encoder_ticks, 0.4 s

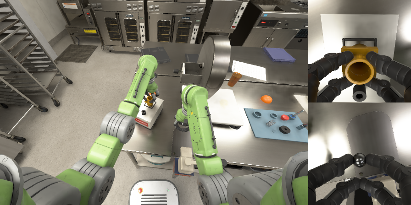R joints -8 -44 93 68 109 161 -134, 401 -154 167, 0 0 -100, -34 -94 0, 13, tips 18 -14 146, 18 15 146, -18 5 146, -18 -6 146. L joints -19 21 60 27 52 -137 131, 590 22 176, 1 -1 -100, -49 -87 1, 15, tips 19 15 146, 18 -16 146, -18 -15 146, -18 15 146. Torso joints 821. Base. Head 0 53. Camera 108 -1 769, 60 0 -80, -1 -100 0
1959,1547,3104,2827,3287,3875,528,13,18,-14,146,18,15,146,-18,5,146,-18,-6,146,1834,2290,2729,2352,2640,494,3542,15,19,15,146,18,-16,146,-18,-15,146,-18,15,146,821,0,0,2048,2042,2649

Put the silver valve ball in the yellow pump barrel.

1958,1547,3104,2827,3287,3875,529,0,18,-3,142,18,-3,138,-18,-9,139,-18,9,139,1833,2274,2686,2378,2599,553,3502,1,19,5,142,19,-1,140,-17,-1,140,-17,0,139,821,0,0,2048,2043,2648
